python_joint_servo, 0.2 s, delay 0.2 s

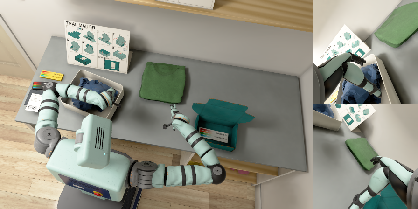R joints 45 90 -41 129 83 -63 57, 443 -275 166, -1 0 -100, 94 35 -1, 81, tips 13 -31 89, 18 110 90, 3 111 91. L joints 73 45 -62 126 91 -134 146, 452 93 165, 2 1 -100, -98 -21 -2, 81, tips 13 9 104, 18 -87 105, 3 -88 106. Torso joints 244. Base. Camera -130 -285 1496, 42 8 -90, 30 -95 5
right.servo_j([0.782, 1.566, -0.714, 2.255, 1.453, -1.097, 0.995])
right.gripper.move(0.081)
right.move_thumb(0.013, -0.031, 0.089)
right.move_index(0.018, 0.110, 0.090)
right.move_middle(0.003, 0.111, 0.091)
left.servo_j([1.272, 0.783, -1.080, 2.191, 1.597, -2.336, 2.543])
left.gripper.move(0.081)
left.move_thumb(0.013, 0.009, 0.104)
left.move_index(0.018, -0.087, 0.105)
left.move_middle(0.003, -0.088, 0.106)
torso.move(0.244)
base.move(0.000, 0.000, 0.000)

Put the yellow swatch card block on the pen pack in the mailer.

right.servo_j([0.781, 1.567, -0.714, 2.254, 1.453, -1.094, 0.993])
right.move_index(0.018, 0.109, 0.089)
right.move_middle(0.003, 0.110, 0.090)
left.servo_j([1.273, 0.782, -1.081, 2.190, 1.598, -2.337, 2.544])
left.move_thumb(0.013, 0.008, 0.104)
base.move(-0.002, 0.128, 0.026)
